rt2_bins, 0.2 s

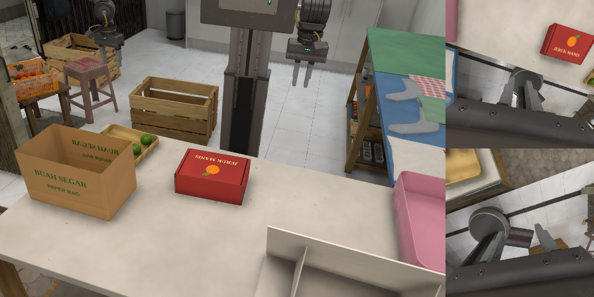R 184 -537 981, 1 0 -100, -18 -98 0, 62. L 458 220 1123, 0 0 -100, 2 -100 0, 22. Base. Camera 1446 167 1533, -81 -14 -57, -21 98 6

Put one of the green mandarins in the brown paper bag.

0 128 128 128 128 128 128 112 128 128 128 128 128 128 203 130 128 131
